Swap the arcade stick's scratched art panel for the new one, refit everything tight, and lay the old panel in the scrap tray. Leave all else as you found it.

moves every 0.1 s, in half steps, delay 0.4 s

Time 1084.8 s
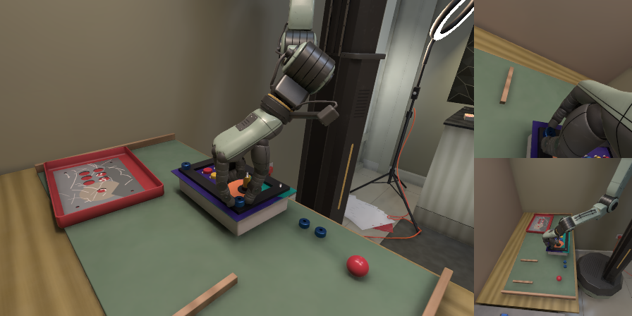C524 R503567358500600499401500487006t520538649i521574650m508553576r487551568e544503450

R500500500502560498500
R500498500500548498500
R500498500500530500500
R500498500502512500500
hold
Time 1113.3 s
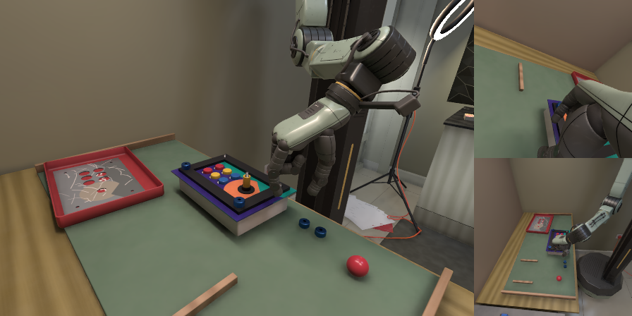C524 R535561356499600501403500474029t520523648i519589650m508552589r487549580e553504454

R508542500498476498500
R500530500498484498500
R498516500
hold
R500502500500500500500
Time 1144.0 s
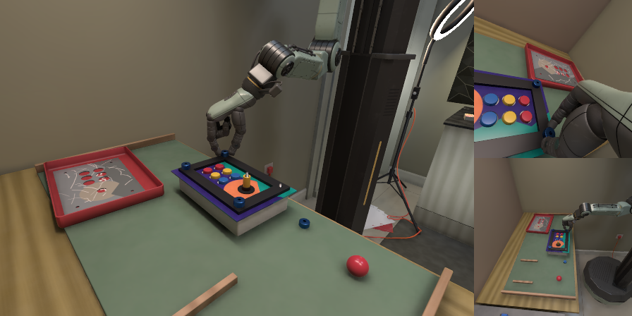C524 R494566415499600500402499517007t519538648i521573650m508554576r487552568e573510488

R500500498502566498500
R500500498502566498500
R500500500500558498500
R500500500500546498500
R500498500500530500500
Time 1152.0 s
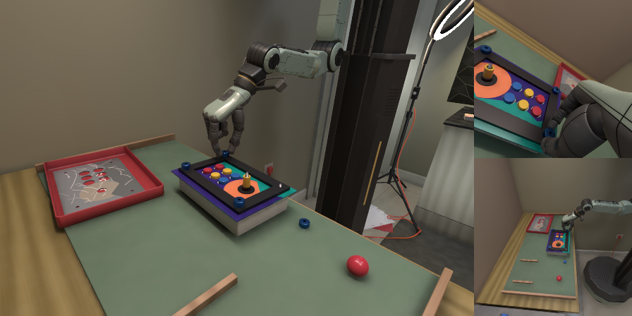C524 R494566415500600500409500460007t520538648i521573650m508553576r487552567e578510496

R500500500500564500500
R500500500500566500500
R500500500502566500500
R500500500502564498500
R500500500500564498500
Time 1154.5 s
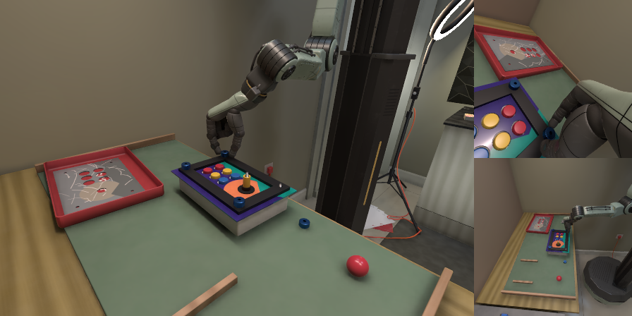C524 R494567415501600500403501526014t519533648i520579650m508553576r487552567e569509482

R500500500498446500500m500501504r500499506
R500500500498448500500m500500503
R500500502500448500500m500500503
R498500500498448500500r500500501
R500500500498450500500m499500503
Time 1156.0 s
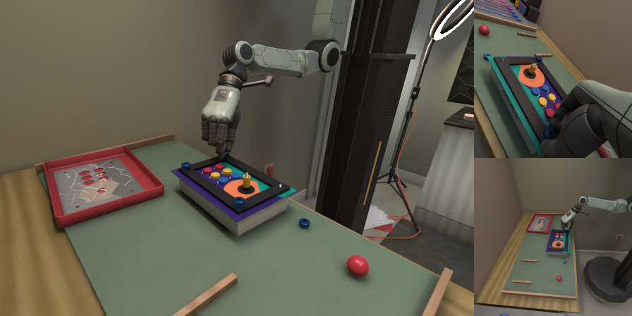C524 R494566415499600500471500404013t519533649i520579650m508552590r487548579e571510492

R500500500502420498500
R500500500502414498500
R500500500502410500500
R500500500502408500500
R500500500502414498500
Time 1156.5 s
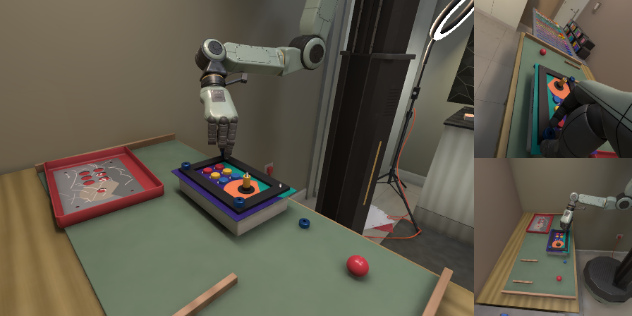C524 R494567415499600499539500408013t519533649i520579650m508552590r487548579e553506483

R500498500502426498500
R500498500504446500500
R500500500504474500500
hold
R500500502500500500500
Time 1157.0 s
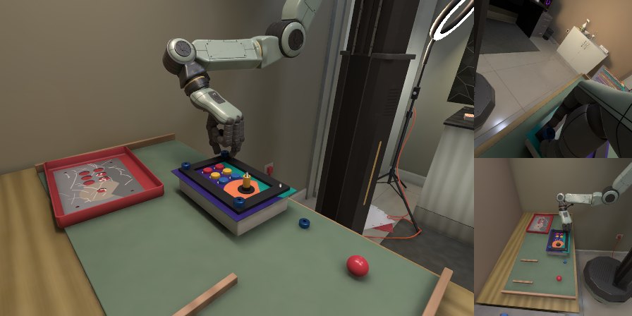C524 R494566415500600499595499470013t519533649i520579650m508552590r487548579e534496468

hold
hold
Rt500503500i500498500
Rt500504500i500496500
R502500500500502500500t500504500
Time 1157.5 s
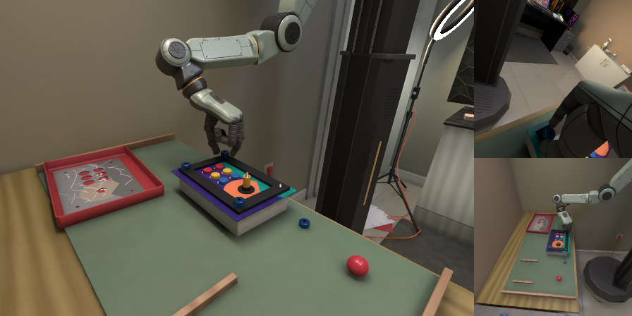C524 R494566415500600500597500476013t519534649i520579650m508552590r487548579e532494465

R500500500500506500500t500504500i501496500
R500500500500510500500t500499500i501495500
R500500500500512500500t500501500i500498500
R500500502500520502500t501506498i501494498m500500498r500501498
R500500502500530502500t501512497i501490496m500499496r500500496
R500500500500542500500t501512497i502488496
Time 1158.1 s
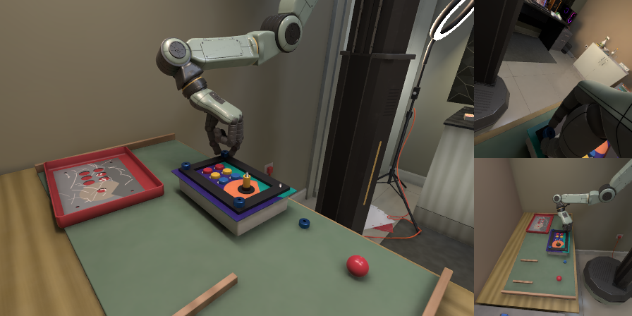C524 R494566415500600500596499471008t519536649i521575651m508552590r487548579e533494466

R498500500500550500500t501512497m500500496r500500496
R500500500500558500500t502512497m500500496r500500497
R500500500500564500500m500500496r500500497
R500500500498564500500m500500496r500501497
R500500500498564502500
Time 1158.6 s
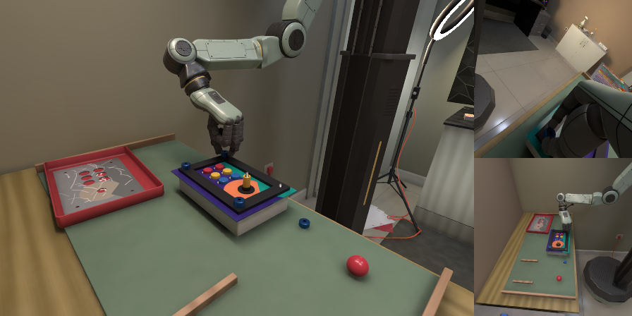C524 R494567415500600501578500438005t519539648i522574650m508552585r487548575e539499473

R500500500500566502500t503511497m500500496r500501497
R500500500500566500500
R500500500498566500500m500500497r500501497
R500500500500564502500m500501498
R500500500500564502500
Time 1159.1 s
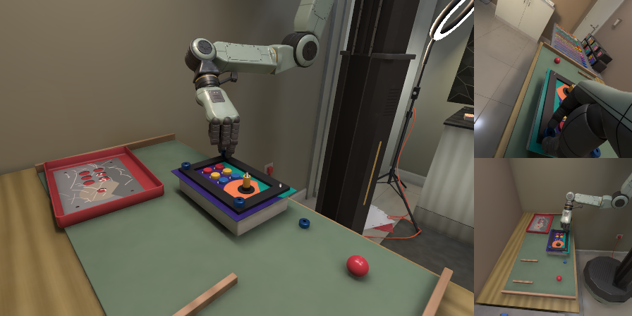C524 R494567415500600501526501403006t519539648i522574650m508552579r487550570e555506483

R500500500500564502500m500502498r500501499
R500500500500562500500
R500500500498556500500
R500500500498552502500
R500500500500550502500
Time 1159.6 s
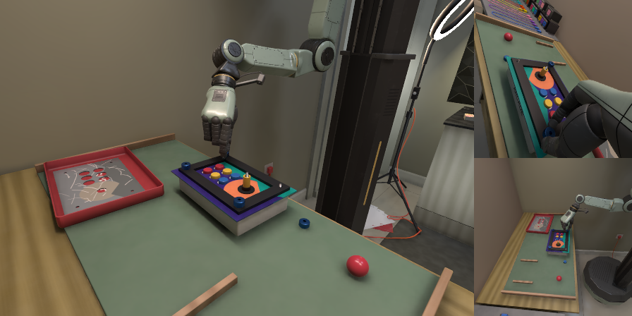C524 R494567415500600501464501407006t519539648i522574650m508554576r487551568e571510491

R500500500500550500500
R500500500500550500500
R500500500500550500500
R500500500500550500500
R500500500502552500500
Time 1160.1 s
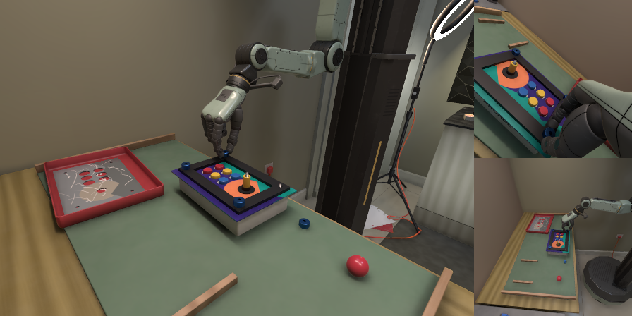C524 R494567415500600500427500432007t519538648i522573650m508554575r487551567e578510496

R500500500502554500500
R500500500500558500500
R500500500500562500500
R500500500500564500500
R500500500502564500500
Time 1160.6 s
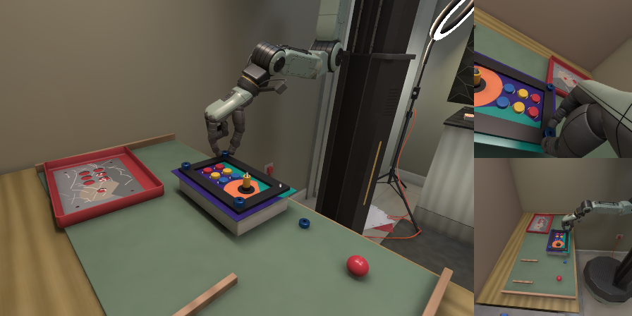C524 R494567415500600500403500475007t519538648i522573650m508554575r487551567e576510494

R500500500502566500500t503512496i501490497
R500500500500566500500
R500500500500566498500
R498498500502566498500
R498500500502566498500
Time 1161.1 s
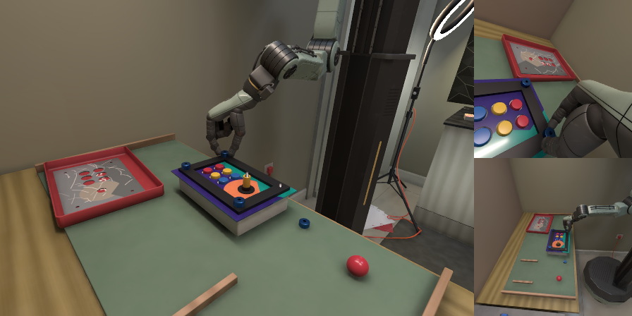C524 R494567415499600500409500542007t520538648i522574650m508554575r487551567e569509482

R498500500500560498500
R500498500500548498500
R500498500500530498500
R498500500500512498500
hold
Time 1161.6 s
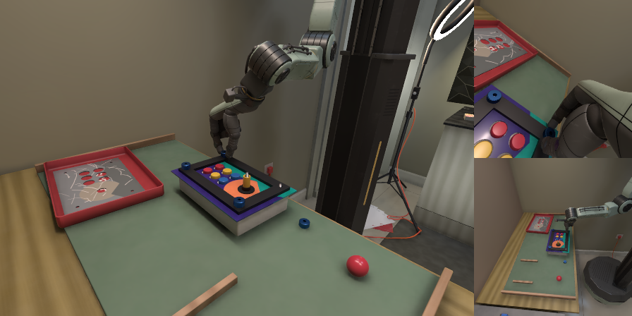C524 R494567415499600500449500586007t520538648i521573650m508554575r487551567e560504466

hold
R500498500500498500500t502509498i501492498
R500498500500496500500t500503499i500497499
R500500502500488500500t500499500i500501500
R500500502500476500500
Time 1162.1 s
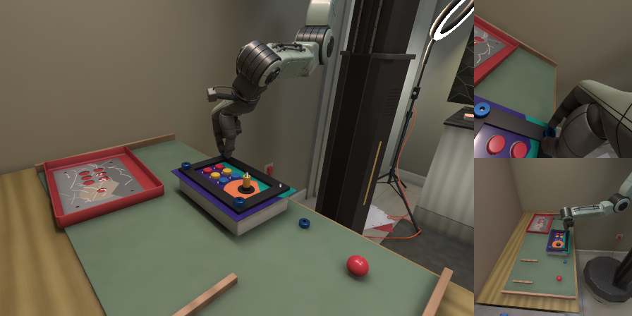C524 R494567415500600500457500590007t520538648i521574650m508554575r487551567e557502462

R500498500500458500500t500499500i500501500
R500500500498440500500i500501500
R500500502498426500500t500499500i500501500
R502500502500418500500
R502500502500420500500
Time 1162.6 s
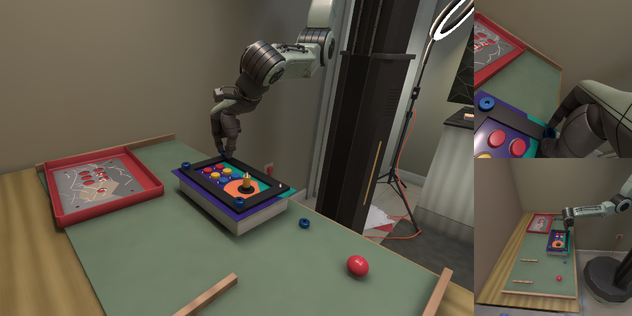C524 R494566415500600500435500576010t520536648i521575650m508554575r487551567e560504467

R500500500498426500500
R500502500498430502500
R500502500498434502500t500499500i500501500m500500502r500499504
R500500500498440500500m500501504r500498505
R500498500498446500500i499502500m500498507r500499506
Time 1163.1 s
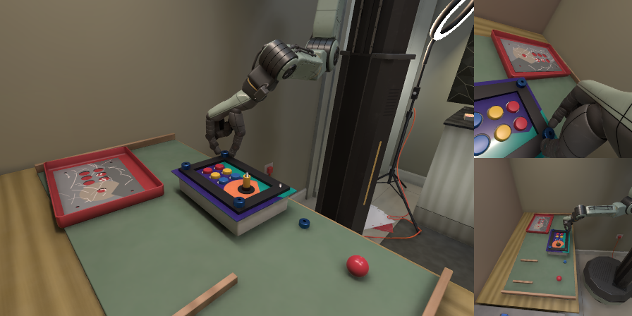C524 R494566415501600501402501519011t520535648i521576650m508554575r487551567e571509485

R500500500498448500500t500499500m500499505r500499506
R500502502498448500500m500497506r500499506
R500500500498448500500m500499505r500499505
R500500500498450500500m500499505
R500500500500450500500r500500502
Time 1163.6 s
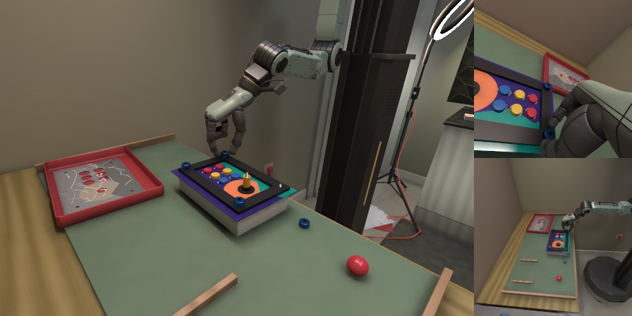C524 R494567415500600501407501463012t520535648i521578650m508553581r487550574e577510495

R500500502500450500500m500500503
R500500500500450500500
R500500500500448500500m500501502
R500500500500446500500
R500500500500446498500
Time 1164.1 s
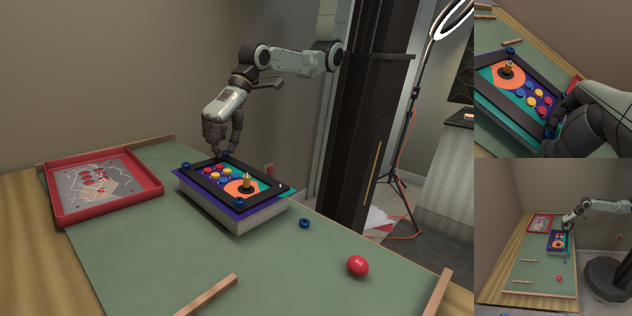C524 R494567415500600500440500420012t519534648i520579650m508551588r487549580e577510495

R498500500500444498500
R498500500500436500500
R500500500500430500500
R500500500502426498500
R498500502502420498500
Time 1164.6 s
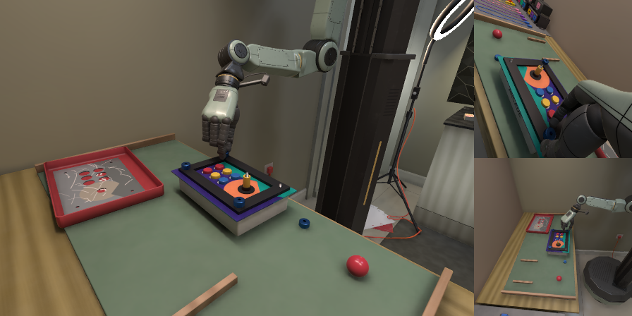C524 R494567415500600500483500402013t519534648i520579650m508552589r487549580e568509490

R498500500502414500500
R500500500502412500500
R500500500502410498500
R500500500502414498500
R500498500502424500500
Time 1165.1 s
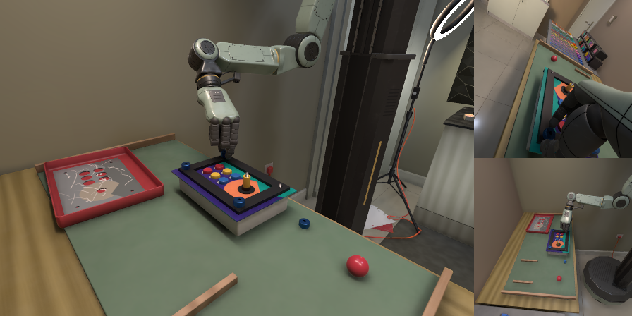C524 R494567415499600500561500421013t519534648i520579650m508552589r487549580e548504480

R500498500502446500500
R500500500502474500500
hold
R502500502
hold
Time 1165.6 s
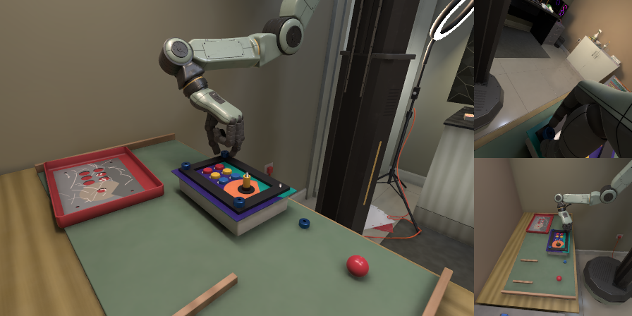C524 R494567415500600499597500475013t519534648i520579650m508552589r487549580e533494466

hold
Rt500502500i500498500
Rt500504500i500496500
R500500500500504500500
R500500500500506500500i501496500
R500500500500508500500t500498500i501495500
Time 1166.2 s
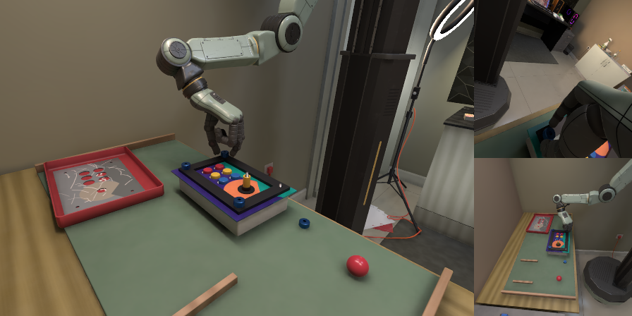C524 R494567415500600500597500476012t520535648i520578650m508552589r487549580e533494465

R500500500500512500500t500502499i500497499
R500500500500522500500t501507498i501493498m500500497r500500497
R500500500500530500500t501512497i501489496m500500496r500500496
R500500500500540500500
R500500500500550500500i502489497m500500496r500500497
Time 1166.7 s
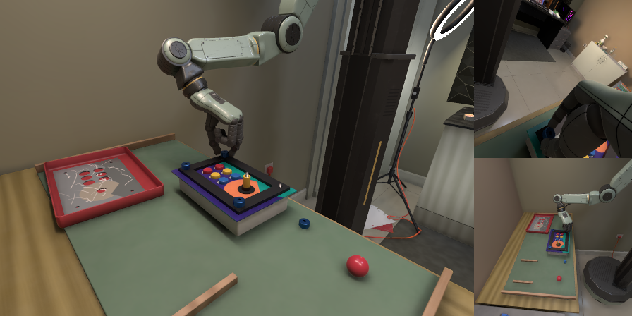C524 R494567415500600500595500467008t519536648i521574650m508552589r487549580e534495467

R500500500500558500500m500500496r500500497
R500500500500564500500m500500496r500500497
R500500500500566502500t503511498m500500496r500500497
R500500502498564502500m500500496r500501497
R500500502498564502500
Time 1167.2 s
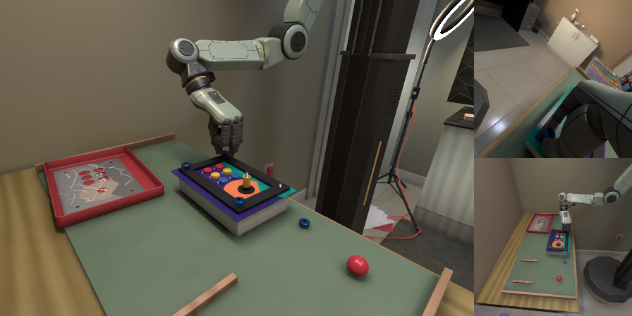C524 R494567415501600501570500428007t518538648i522573650m508553583r487549574e541501475

R500500500500566500500m500500497r500501497
R500500500500566500500
R500502500500566502500t504511497m500501498r500501498
R500502500500566502500
R502500502500564502500m500501499r500502499
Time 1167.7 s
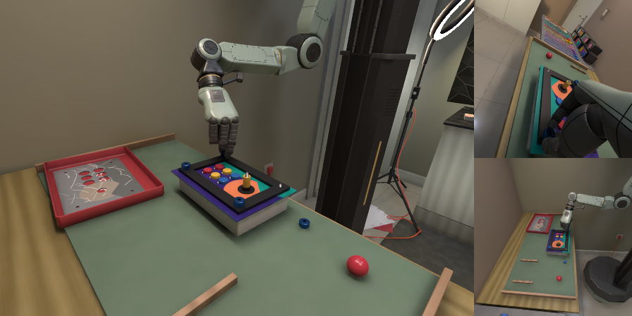C524 R494567415501600500513500401006t518538648i522573650m508553578r487550570e558507485

R502500502500560502500
R500502500500556500500
R500502500500552500500
R502500500500550502500
R502500500500550502500
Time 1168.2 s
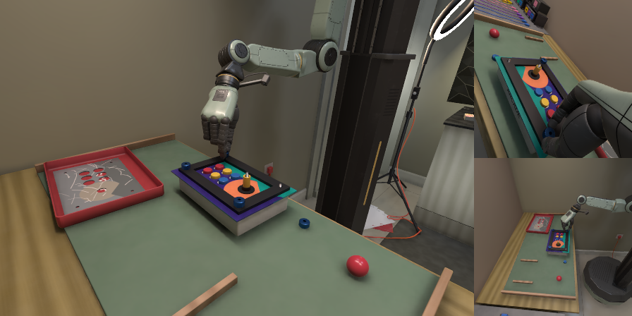C524 R494567415500600500454500411007t519538648i522574650m508554576r487552568e573510493

R500502500502550500500
R500502500502548500500
R502500500500550500500
R502500500500552500500
R500502500502554500500
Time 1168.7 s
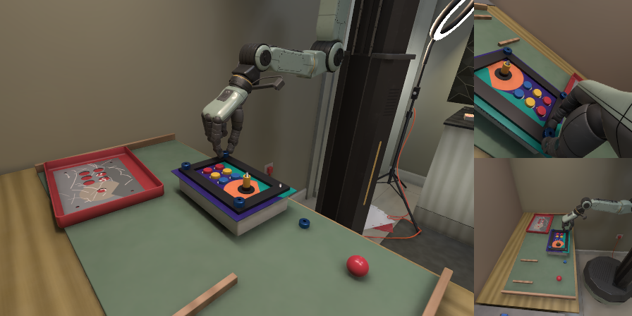C524 R494567415500600500418500443007t519538648i522573650m508554576r487552568e578510496

R500500500502558500500
R502500500500560500500
R500502498500564500500
R500500500502566500500
R500500500502566498500
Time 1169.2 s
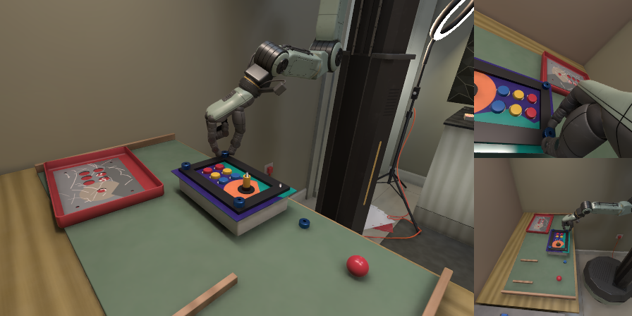C524 R494567415500600500401500487007t519538648i522574650m508554576r487552568e575510493

R500500498500566498500
R500500498500566498500
R500500498502566498500
R500500498502566498500
R500500498500558498500
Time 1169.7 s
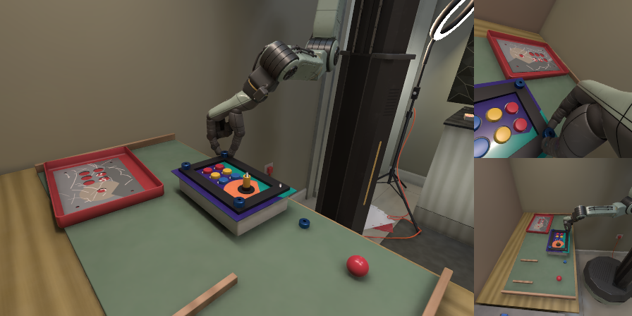C524 R494567415499600499415500553007t519538648i522573650m508554576r487552568e568508479

R500500500500546498500
R500500500500530498500t505511497i501490497
R500500500500514498500
Rt504507498i500494498
Rt502504499i499497499
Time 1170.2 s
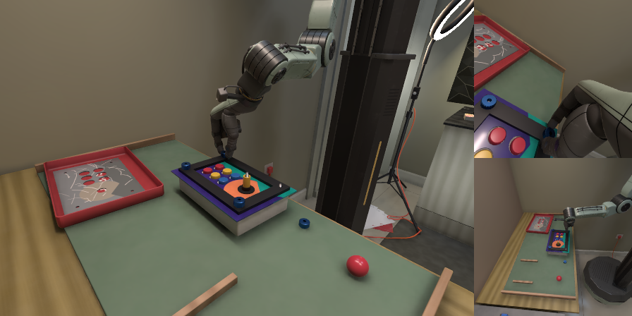C524 R494567415499600500451500587007t519538648i522573650m508554576r487552568e558503464

Rm500500501r500499501
Rt501502500i501498500
R500500500500498500500t500501500i501499500m500500499r500501500
R500500500500492500500t500499500i501500500m500500499r500501499
R500500500500482500500
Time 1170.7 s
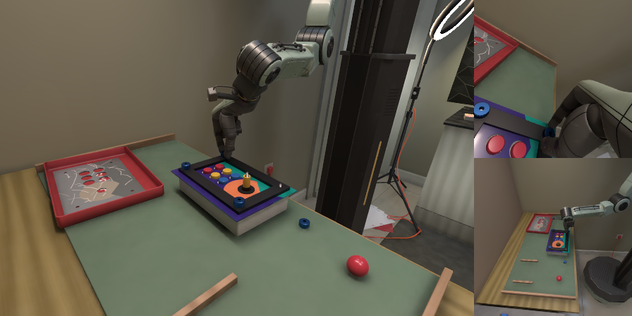C524 R494567415500600500457500590008t520537648i521575650m508554576r487552568e557502462

R500500500500468500500t500499500i500501500
R500502500500450500500t500499500
R502502500500432500500t500498500i499503500
R502500500500422500500i499502500
R500498502498418500500m500500502r500499501
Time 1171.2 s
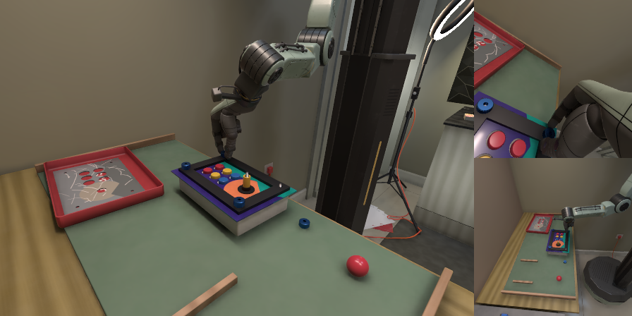C524 R494567415500600500440500580010t520536649i522576650m508554576r487552568e559504465

R500500502498422502500i500501500m500499505r500498504
R500500500498428502500m500499507r500497507
R500500500498432500500t500499500i500501500m500497506r500497508
R500500500498438500500t499499500m500497505r500499507
R500500500498444502500m500498505r500500505
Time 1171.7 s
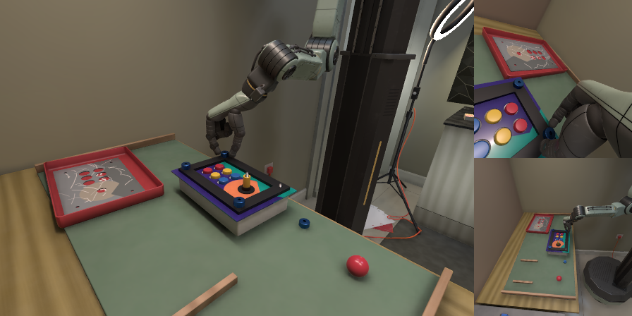C524 R494567415500600501402500519013t520534649i521578650m508553579r487551570e570509484

R500500502498448502500m500500503r500500503
R500500502498450500500m500501502
R500500500498450500500m499501502
R500500500500450500500r500500501
R500502500500450500500
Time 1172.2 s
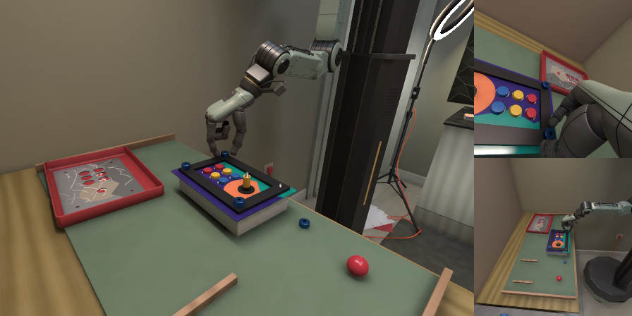C524 R494567415500600500405500468012t520533649i521579650m509550586r487549579e577510495

R500500500500450500500m500501502
R500500500500450500500
R500500500500448498500
R498500500500446498500
R498500502500446500500
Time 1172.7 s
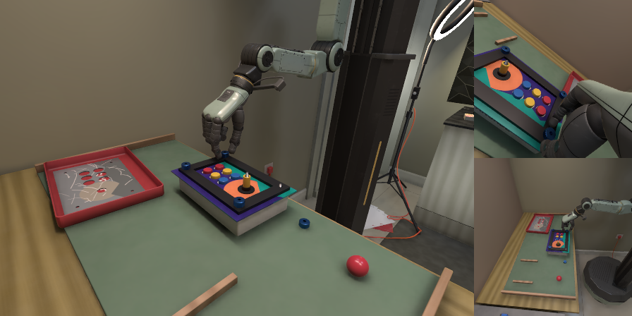C524 R494567415500600500435500424013t519533649i521579650m508551589r487549580e577510496

R500500500500446500500
R500502500500442498500
R500500500500434498500
R498500500500430500500
R498500500500424500500
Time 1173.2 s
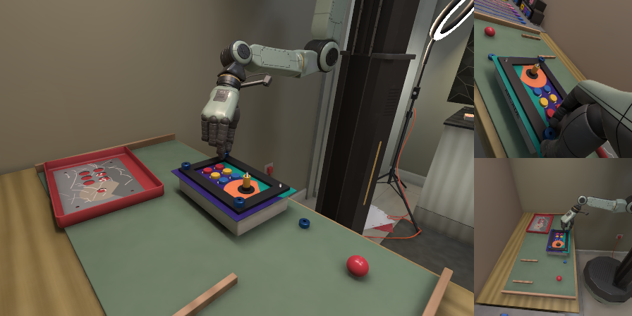C524 R494567415500600500476500403013t519533649i521579650m508552589r487549580e570510491

R500500502502416498500
R500500500502412498500
R500500500502410500500
R500500500502408500500
R500500500502418500500
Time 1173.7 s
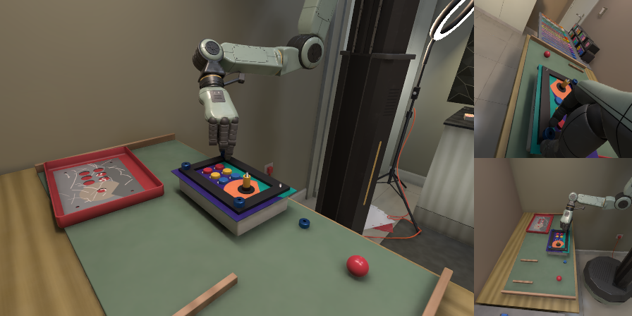C524 R494567415500600499545500411013t519533649i521579650m508552589r487549580e551505482

R500500500504432500500
R502500500504458500500
R502500500502484500500
hold
hold
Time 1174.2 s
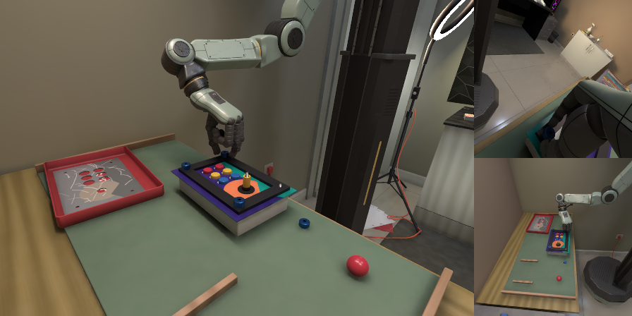C524 R494567415500600499595500469013t519533649i521579650m508552589r487549580e534495467

Rt500502500i500496500
R498500500500502500500t500505500i500494500
R498500500500504500500i500494500
R500500500500506500500t500504500i501493500
R500500500500508500500t500499500i500497499
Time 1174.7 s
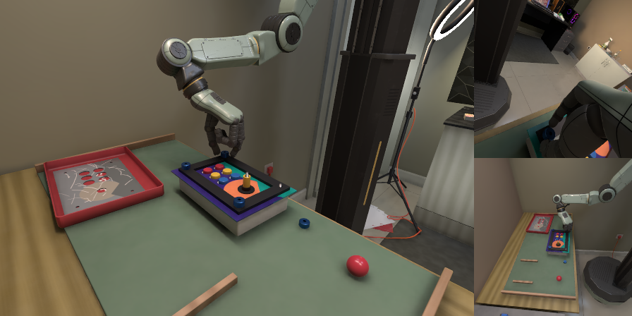C524 R494567415500600500597500476013t519534649i521579650m508552589r487549580e533494465

R500500500500512500500t501504499i501493498m500500499r500500499
R500500500500522500500t501510497i501489496m500500496r500500496
R498500500500530500500t501513496i502487496
R498500502500540500500m500500496r500500496
R500500502500550500500t501512497i502487496m500500496r500500497
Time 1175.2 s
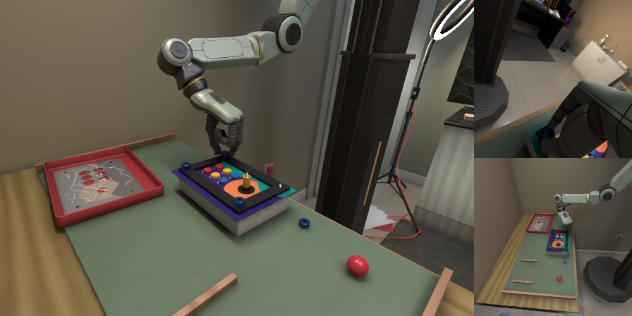C524 R494567415500600500595500467007t519537649i521573650m508552589r487549579e534495467

R500500500500558500500t502512497m500500496r500500497
R500500500498564500500t503512497m500500496r500500497
R500500500498564502500m500500496r500501497
R500500502500564502500
R500500502500566500500m500500496r500501497
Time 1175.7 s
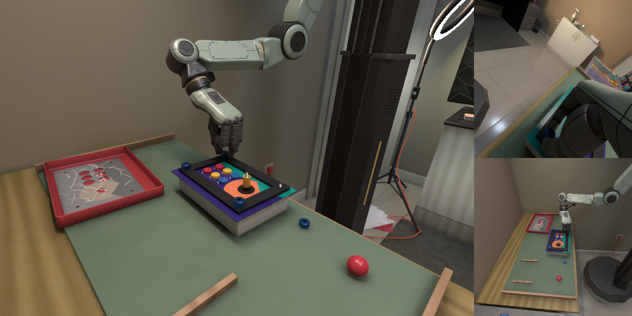C524 R494567415501600501574500433006t518538648i521573650m508552583r487549574e541501475

R500500500500566500500
R500500500500566502500m500501497r500501497
R502500502500564502500
R502500502500564502500
R500500500500564502500m500501499r499501499
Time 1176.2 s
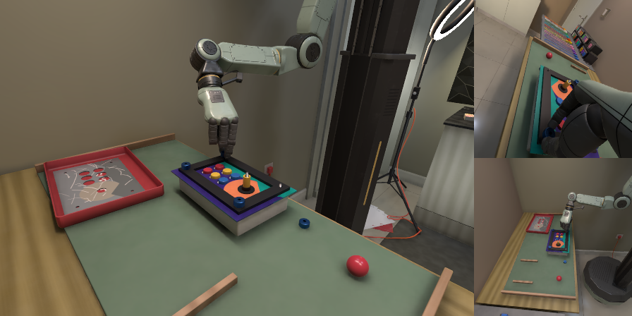C524 R494567415501600500520500402006t519538648i521573650m508552578r487550570e558507485

R502500500500560502500
R502500500500556502500
R500500500500554502500
R500500500500550500500
R502500500500548500500
